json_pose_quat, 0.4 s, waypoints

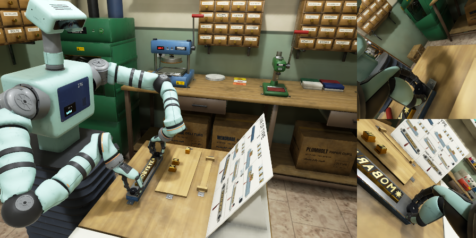R 372 -135 36, 0 0 -100, 100 -7 0, 24, tips 14 23 105, 20 61 105, 5 60 105. L 381 124 37, 0 0 -100, 95 -31 0, 24, tips 12 -24 104, 20 -61 106, 5 -61 106. Base. Camera 705 -784 631, -23 89 -40, 97 25 1
{"right": {"position": [0.372, -0.135, 0.036], "rotation": [0.000, 0.732, 0.681, -0.001], "gripper": 0.024, "thumb": [0.014, 0.023, 0.105], "index": [0.020, 0.061, 0.105], "middle": [0.005, 0.060, 0.105]}, "left": {"position": [0.381, 0.124, 0.037], "rotation": [0.001, -0.808, -0.589, -0.001], "gripper": 0.024, "thumb": [0.012, -0.024, 0.104], "index": [0.020, -0.061, 0.106], "middle": [0.005, -0.061, 0.106]}, "base": [0.000, 0.000, 0.000]}

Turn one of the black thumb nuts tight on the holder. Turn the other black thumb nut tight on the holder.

{"right": {"position": [0.372, -0.138, 0.036], "rotation": [-0.001, 0.353, 0.936, -0.005], "gripper": 0.039, "thumb": [0.014, 0.015, 0.105], "index": [0.020, 0.066, 0.105], "middle": [0.005, 0.068, 0.105]}, "left": {"position": [0.380, 0.126, 0.037], "rotation": [0.003, -0.467, -0.884, -0.001], "gripper": 0.038, "thumb": [0.013, -0.015, 0.104], "index": [0.020, -0.066, 0.105], "middle": [0.005, -0.065, 0.105]}}
